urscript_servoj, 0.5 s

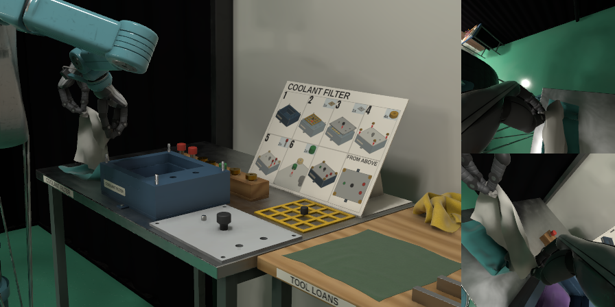R joints 69 44 -96 131 34 -80 83, 348 -128 146, -17 -3 -98, 97 17 -17, 0, tips 14 45 123, 22 55 126, 5 49 123. L joints 80 16 -93 101 90 -98 -135, 360 55 187, 24 -22 -94, 72 -62 33, 0, tips 15 -45 122, 21 -57 125, 4 -53 123. Torso joints 418. Base. Camera -447 -1663 511, 60 76 -24, 79 -62 0
servoj([1.1965, 0.7750, -1.6804, 2.2857, 0.5979, -1.3922, 1.4427]) # right
rq_move(255) # right
set_thumb([0.014, 0.045, 0.123]) # right
set_index([0.022, 0.055, 0.126]) # right
set_middle([0.005, 0.049, 0.123]) # right
servoj([1.4050, 0.2826, -1.6236, 1.7678, 1.5678, -1.7160, -2.3486]) # left
rq_move(255) # left
set_thumb([0.015, -0.045, 0.122]) # left
set_index([0.021, -0.057, 0.125]) # left
set_middle([0.004, -0.053, 0.123]) # left
set_torso([0.418])
set_base([0.000, 0.000, 0.0000])

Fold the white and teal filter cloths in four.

servoj([1.1869, 0.7576, -1.6724, 2.2624, 0.5937, -1.4090, 1.4740]) # right
set_thumb([0.017, 0.057, 0.118]) # right
set_index([0.020, 0.040, 0.120]) # right
set_middle([0.004, 0.048, 0.123]) # right
servoj([1.4318, 0.2353, -1.6335, 1.5842, 1.5749, -1.7268, -2.5140]) # left
set_thumb([0.017, -0.056, 0.117]) # left
set_index([0.020, -0.046, 0.121]) # left
set_base([0.000, 0.000, 0.0001])
